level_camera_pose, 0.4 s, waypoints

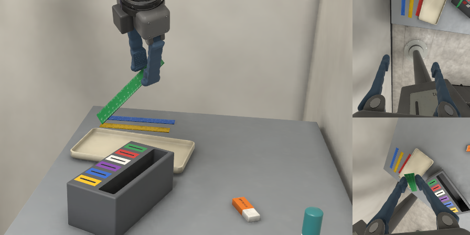R -43 263 886, 2 86 51, 52 42 -74, 24. L -327 143 1101, 0 100 0, -13 0 -99, 124. Camera 469, 2 37 93, 100 -4 0
R489566472502586551552542426024 L418536525500600500487500401124

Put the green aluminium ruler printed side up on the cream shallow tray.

R492573480478592533513536407000
